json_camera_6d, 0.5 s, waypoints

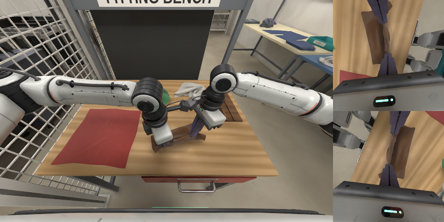R 115 94 476, -13 69 71, -34 -70 63, 2. L -5 126 448, 14 62 77, 33 71 -63, 2. Base. Head 0 49. Camera 1368, 0 -66 -75
{"right": {"position": [0.115, 0.094, 0.476], "rotation": [-0.933, 0.159, -0.322, -0.336, -0.703, 0.627], "gripper": 0.002}, "left": {"position": [-0.005, 0.126, 0.448], "rotation": [0.934, -0.341, 0.111, 0.332, 0.706, -0.626], "gripper": 0.002}, "base": [0.000, 0.000, 0.000], "head": [-0.001, 0.850]}

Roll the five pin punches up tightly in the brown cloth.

{"right": {"position": [0.108, 0.052, 0.491], "rotation": [-0.933, 0.161, -0.322, -0.336, -0.708, 0.621], "gripper": 0.000}, "left": {"position": [-0.012, 0.084, 0.463], "rotation": [0.933, -0.342, 0.112, 0.334, 0.706, -0.624], "gripper": 0.000}, "base": [0.000, 0.000, 0.000], "head": [-0.001, 0.849]}
